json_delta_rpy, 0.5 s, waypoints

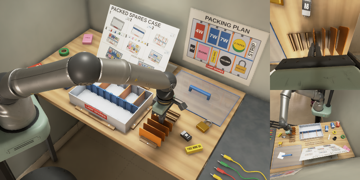R 554 -291 56, 0 0 -100, -93 -37 0, 2. Base. Camera -4 -884 1016, 41 59 -70, 83 -56 1

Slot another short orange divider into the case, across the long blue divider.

{"arm": {"position": {"x": 0.2, "y": 0.1, "z": 31.1}, "rotation": {"roll": -0.1, "pitch": -0.1, "yaw": -0.1}, "grip": 0.00}}
